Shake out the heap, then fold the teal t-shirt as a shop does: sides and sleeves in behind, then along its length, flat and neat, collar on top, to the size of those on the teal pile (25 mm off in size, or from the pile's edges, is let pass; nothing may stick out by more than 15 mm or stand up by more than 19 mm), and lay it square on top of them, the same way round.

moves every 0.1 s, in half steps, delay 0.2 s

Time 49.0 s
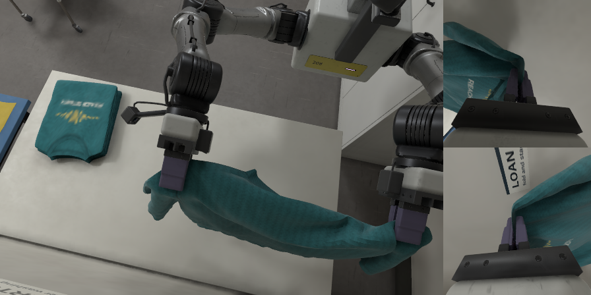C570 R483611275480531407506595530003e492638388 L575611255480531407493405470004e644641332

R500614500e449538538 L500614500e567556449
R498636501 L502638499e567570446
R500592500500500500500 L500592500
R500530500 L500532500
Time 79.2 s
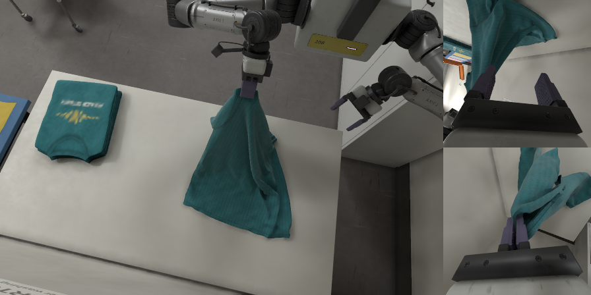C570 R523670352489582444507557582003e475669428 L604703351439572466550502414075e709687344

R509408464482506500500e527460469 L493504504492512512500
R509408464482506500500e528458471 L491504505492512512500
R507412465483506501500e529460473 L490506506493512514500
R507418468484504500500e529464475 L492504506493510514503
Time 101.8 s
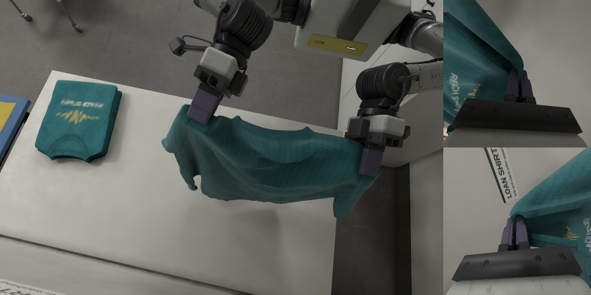C570 R492611304459539417518592534003e500636410 L576631286482535408523411462003e658637357

R487510485498478501500 L514448480496512474500
R492508488498482501500 L510460484497510479500
R495508491498486501500 L508468488499508483500
R495504494500490500500 L505478490498504488500
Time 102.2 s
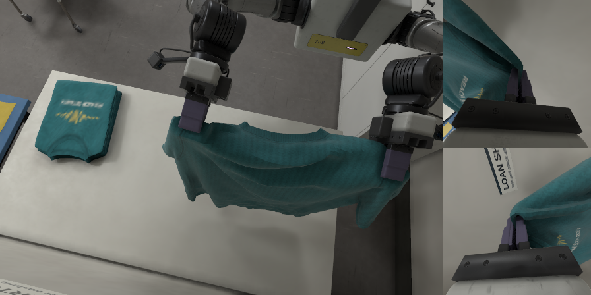C570 R489614301474538411511593536003e497641410 L579619281480537409501407462003e655634360

R496502495500494500500 L503486495498502494500
L500494497497502497500
R500500500
L500500500
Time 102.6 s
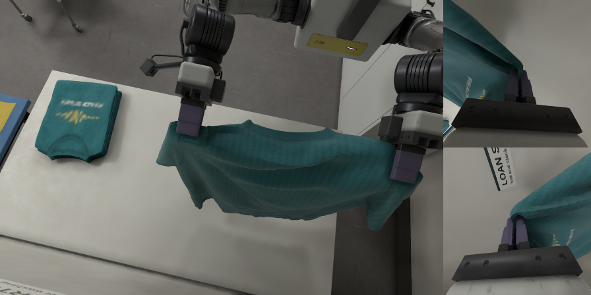C570 R488615299480537409508593536003e496643409 L580615279480537409493407463003e651633361

hold
hold
B503500500
B512500500
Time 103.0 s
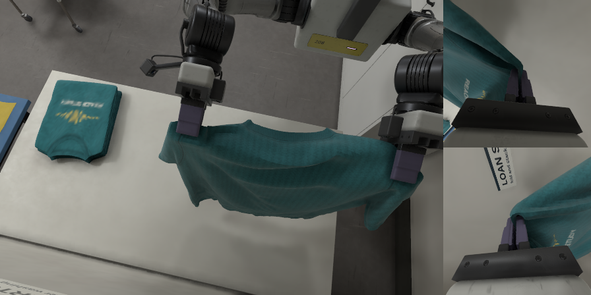C570 R488615299480537409508593536003e496643409 L580615279480537409492407464003e651633361

B528500500
L499496496500500500500 B542500500
L499494493 B550500500
B550500500
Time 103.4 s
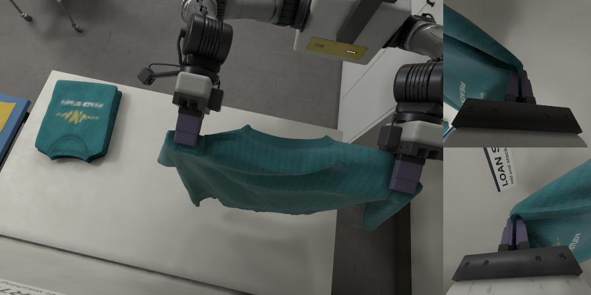C570 R487615293480537409508593536003e495643404 L579615273480537409492407464003e650633356

B541500500
B525500500
hold
hold
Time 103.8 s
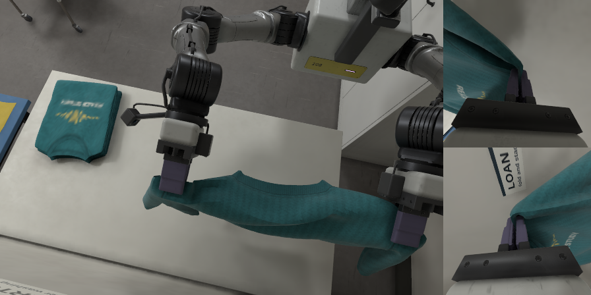C570 R482614272480537409508593536003e490643384 L575614252480537409492407464003e646633336

hold
hold
hold
hold
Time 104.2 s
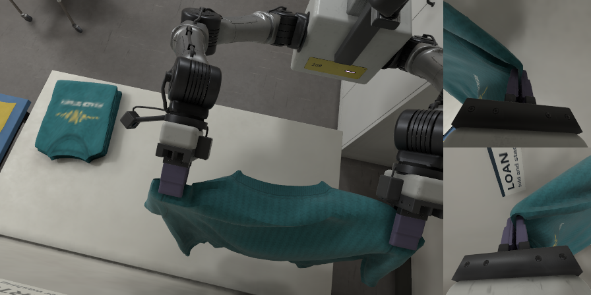C570 R482615273480537409508593536003e490643382 L575615253480537409492407463003e645633334

hold
hold
R500464500 L499464498
R500436500 L500436500
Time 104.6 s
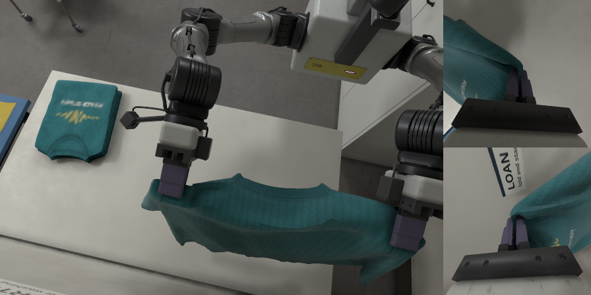C570 R482615273480537409508593536003e490643382 L575615253480537409492407464003e645633335

R503448500 L498448501
R499492498 L500490500
R500536500 L502536499
R500570500 L502570499
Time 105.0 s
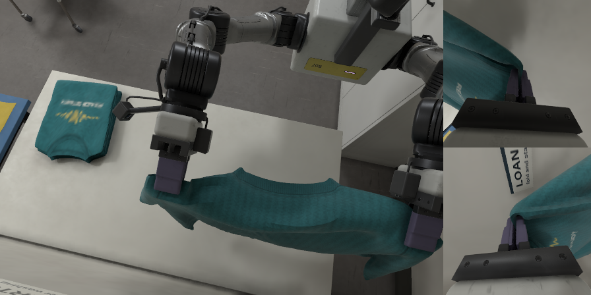C570 R482606272480537409508593536003e496639379 L574606252480538410492407463003e636632339

R500588500e448542531 L500588500e570516462
R498590501e454540529 L501590502e558516469
R498584501e461538525 L500584500
R500554500 L500552500
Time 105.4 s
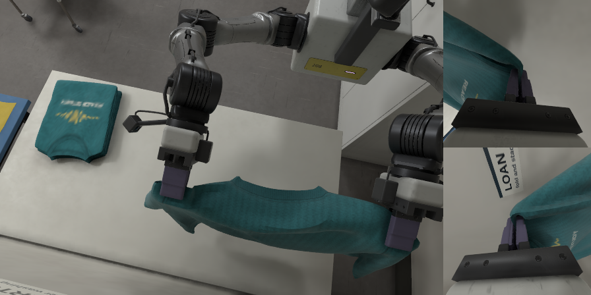C570 R482620273480537409508593536003e488645383 L574620252480537409492407464003e647634333

R502510499 L500512500
R499456498 L500456500
R499422498 L500422500
R500438500 L500438500
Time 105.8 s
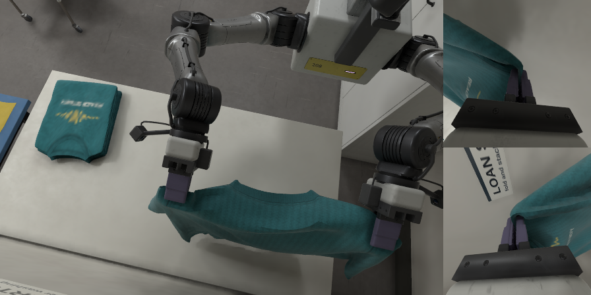C570 R482628273480537409508593536003e483650386 L575629252480537409492407463003e653637329

R500478500
R501498502 L500498500
hold
hold
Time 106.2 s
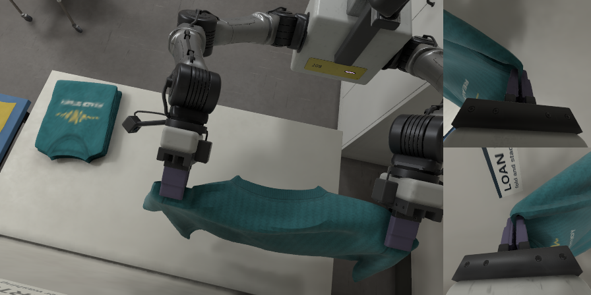C570 R482618272480537409508593536003e488645383 L575618252480538409492407463003e648634333

hold
hold
hold
hold
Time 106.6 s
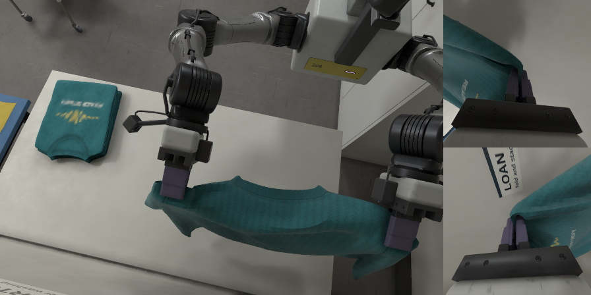C570 R483618273480537409508593536003e488645383 L574618252480537409492407464003e648634333

hold
hold
hold
hold
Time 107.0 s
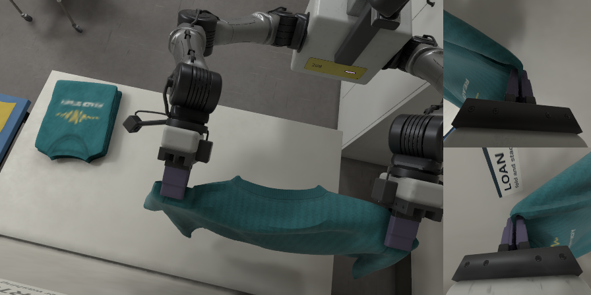C570 R483618273480537409508593536003e488645383 L574618252480537409492407464003e648634333

hold
hold
hold
hold
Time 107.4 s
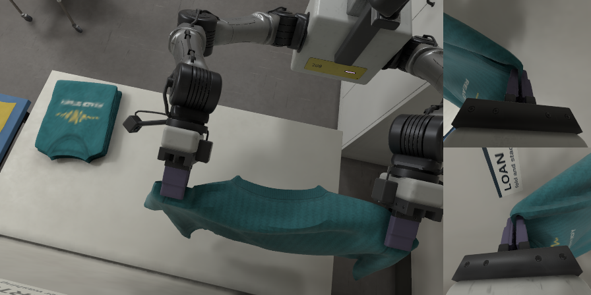C570 R483618273480537409508593536003e488645383 L574618252480537409492407464003e648634333

hold
hold
hold
hold
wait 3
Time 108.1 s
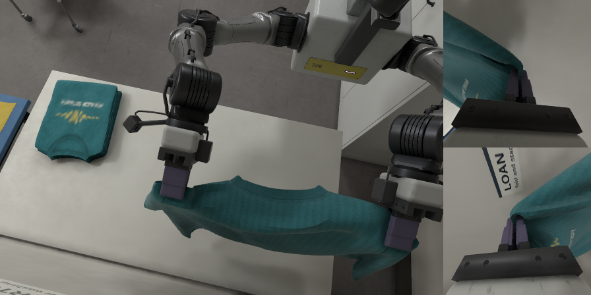C570 R483618273480537409508593536003e488645383 L574618252480537409492407464003e648634333

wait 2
R498500494 L500498494
R497500487498500501500 L498498488497500500500
R495500478496500501500 L495500478496500501500
R492500470494500502500 L492502470496500501500
R490500461494500502500 L490502461493500501500
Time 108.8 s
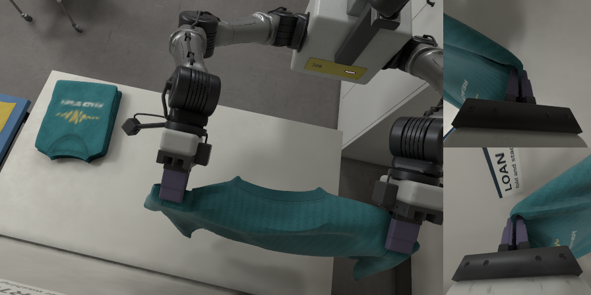C570 R482618271480536409508593536003e489645382 L574618251480536409492407465003e647635333

R489504454491500502500 L489504454491500502500
R490508451491500502500 L490506451490500503500
R489510454490500503500 L489508454488500502500
R492510460490500503500 L490510461490500501500
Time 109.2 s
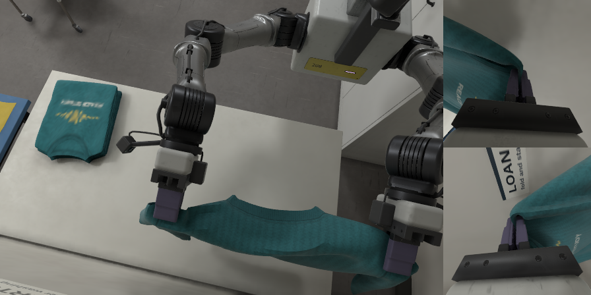C570 R480619263480532408507595532003e493646376 L572619243480533408493405468003e639639333

R491512468491500502500 L491512468490500501500e420532529
R494512471491500502500e511508485 L494516474491500502500e446528517
R492516475490500503500 L496510480488500502500e489518496
R496518480488500502500 L499516480488498502500e520510477
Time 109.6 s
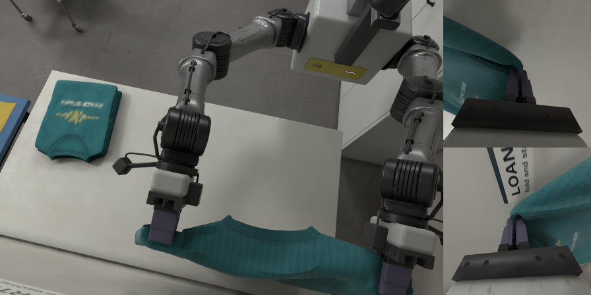C570 R478622254480525405505597525003e498649369 L570622234479525405494403476003e625646336

R498520486490500501500 L497516484488500502500e533506474
R498524494493500501500 L496522493e546498474
R500530500 L497532497e552494474
R500538503 L500538503498500501500e553496476
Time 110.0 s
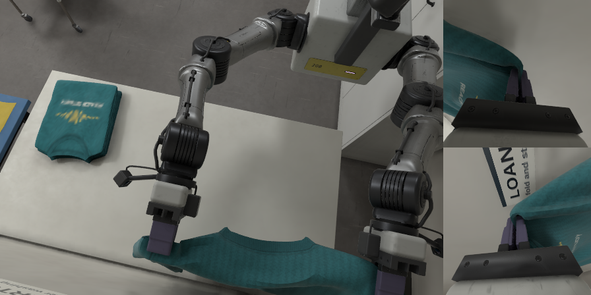C570 R478626250479518404504598518003e497652367 L570625230479518404496402483003e626649333

R502544506 L502544506e551498477
R502548509 L504548507e547500481
R502546512 L503546510502500499500
R503542516503500500500 L503542516504500499500
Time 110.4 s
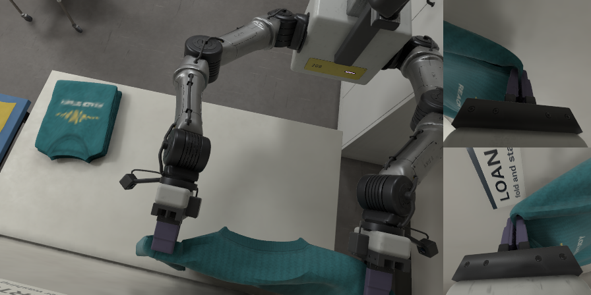C570 R478634251479518404504598517003e492656371 L570634231479517404497401484003e637648328

R504536526506500500500 L506538526504500499500
R508534538507500499500 L508534538506500498500
R511534546506500498500 L511534546507500499500
R510536552506500498500e463510550 L510536552507500499500
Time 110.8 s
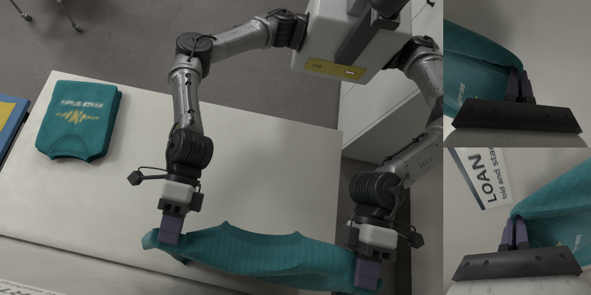C570 R479643255479520404504598520003e486659376 L571643236479519404496402481003e646647325

R510538552507500499500e466510550 L512538551509500498500
R510542552509500498500e469512547 L512542551509500498500
R512546551509500498500 L512544551509500498500
R512548551510498499500 L512548551510500497500e530490501
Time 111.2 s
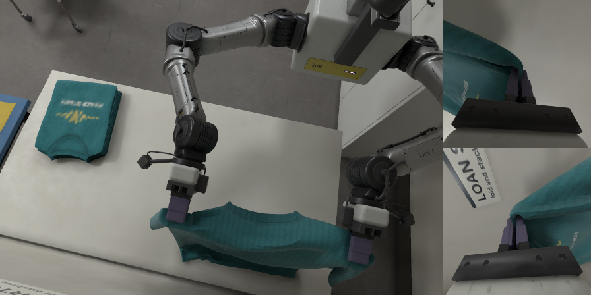C570 R481651266479525405505597524003e478662386 L573651246479525405495403476003e656645324

R511548553510498499500 L511548553510500497500
R511550553510500497500 L510550555512500498500
R513554555510500497500 L511554553512500498500
R513556555512500498500 L513556555509500498500
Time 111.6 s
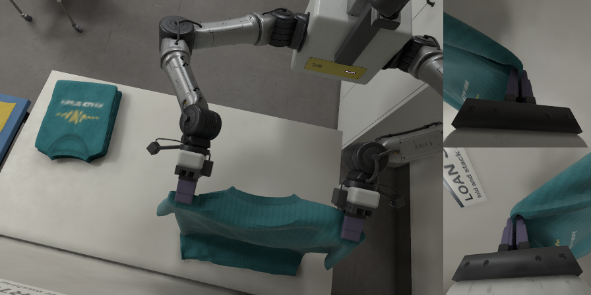C570 R483661278480531407506595530003e472666396 L576661258480531407493405470003e663643324

R511558559510500499500 L512558558509500498500e517502499
R511558559509500498500 L512560561512500498500e513502500
R512560561510500497500 L512560561512500498500e509504498
R512564561512500498500 L514562559510498497500
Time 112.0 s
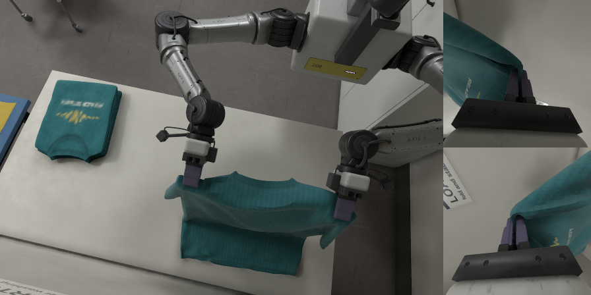C570 R486671288480537409508593536003e467671406 L578671268480537409492407464003e667644323

R514566562510500499500 L514564562510498497500
R514564562509500498500 L514564562509500498500
R514560559509500498500 L514562559509500498500
R510554549509500498500 L512554551509500498500
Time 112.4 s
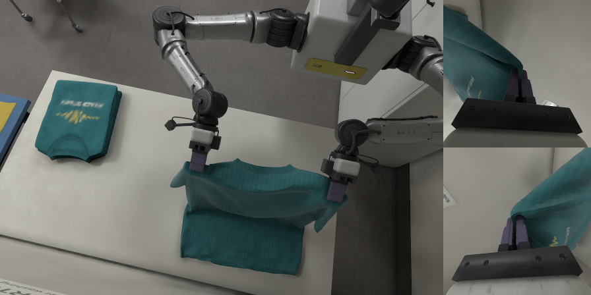C570 R489686303481544412509590543003e464677416 L581686283481544412491410457003e669645322

R508544540507500499500 L508544540506500498500
R506532529 L505532527504500499500e493504498
R504520517503498500500 L503520519
R502510509 L501508510
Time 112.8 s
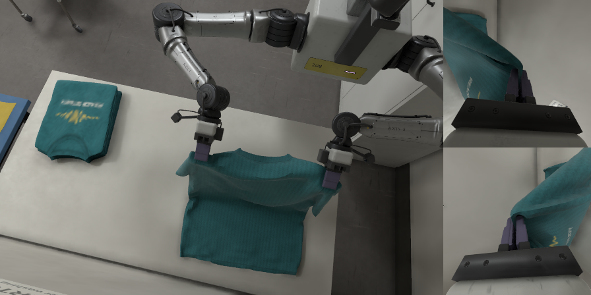C570 R491697314481549415510587548003e463682425 L583697294481549415489413453003e669649321

R501504504502500499500 L501504504502500499500
hold
hold
hold
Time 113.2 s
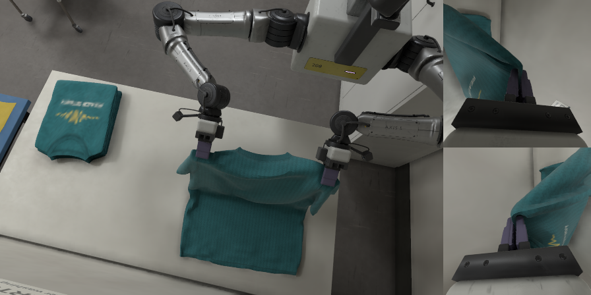C570 R492699316482550415510587549003e462683427 L584699295482549415489413452003e668649321

hold
hold
hold
hold
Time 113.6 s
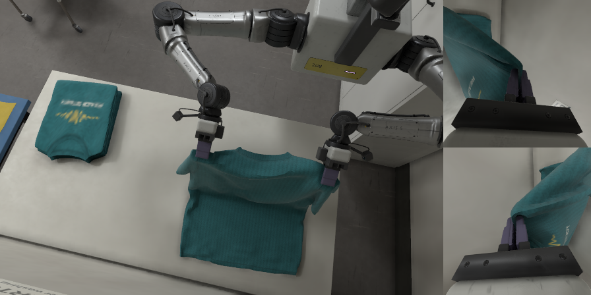C570 R492699316482550415511587549003e462683427 L584699296482550415489413452003e668649321

hold
hold
hold
hold
